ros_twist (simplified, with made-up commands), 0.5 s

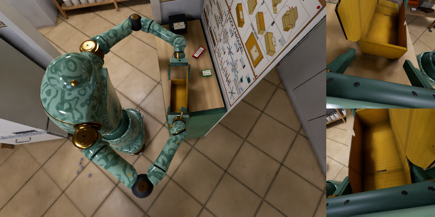R 536 -82 28, 11 80 -59, 99 -15 -1, 98. L 571 118 43, -13 -80 -59, -99 16 -1, 110. Base. Camera 469 -402 911, -2 35 -93, 99 -12 -7

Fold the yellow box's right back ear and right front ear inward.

right_twist: {linear: {x: 0.000, y: 0.000, z: 0.000}, angular: {x: 0.00, y: 0.00, z: 0.00}}
right_gripper: {position: 0.097}
left_twist: {linear: {x: -0.010, y: -0.057, z: -0.012}, angular: {x: 0.00, y: 0.00, z: 0.00}}
left_gripper: {position: 0.110}
cmd_vel: {linear: {x: 0.000, y: 0.000}, angular: {z: 0.000}}
